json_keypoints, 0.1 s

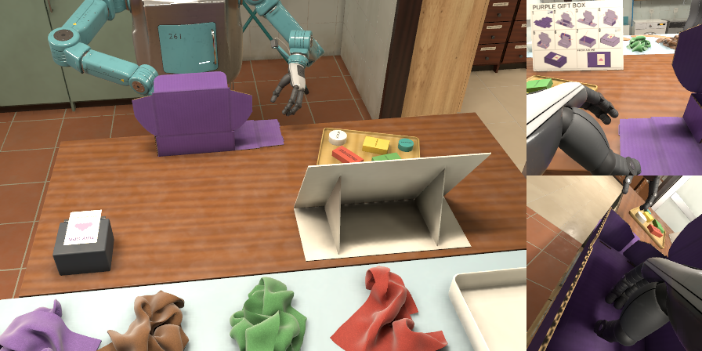R 514 -28 857, 1 0 -100, 25 97 0, 28, tips 16 23 124, 21 65 125, 4 68 125. L 492 275 926, 22 -58 -79, -93 -36 -1, 66, tips 15 -6 124, 21 -87 125, 4 -87 125. Base. Camera 1971 34 1866, -77 10 -63, 13 99 0
{"right": {"points": [513.5, -27.6, 977.2, 508.4, -51.0, 857.2, 520.2, -4.3, 857.3], "thumb": [16.2, 23.4, 124.2], "index": [21.0, 65.3, 125.0], "middle": [3.9, 68.0, 124.6]}, "left": {"points": [465.1, 343.7, 1020.7, 451.8, 259.3, 926.1, 532.1, 289.9, 926.6], "thumb": [15.2, -5.9, 123.9], "index": [21.0, -86.9, 125.4], "middle": [3.8, -86.7, 125.0]}, "base": [0.0, 0.0, 0.000]}

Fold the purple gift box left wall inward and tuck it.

{"right": {"points": [513.0, -29.6, 964.0, 507.6, -52.3, 843.9, 519.3, -6.0, 844.1], "thumb": [15.3, 26.0, 124.1], "index": [21.1, 68.4, 124.9], "middle": [3.9, 69.0, 125.6]}, "left": {"points": [467.1, 343.3, 1019.7, 453.7, 259.2, 924.9, 533.8, 289.7, 925.2], "index": [21.0, -86.9, 125.2], "middle": [3.8, -86.9, 125.1]}, "base": [-0.1, 0.0, 0.000]}
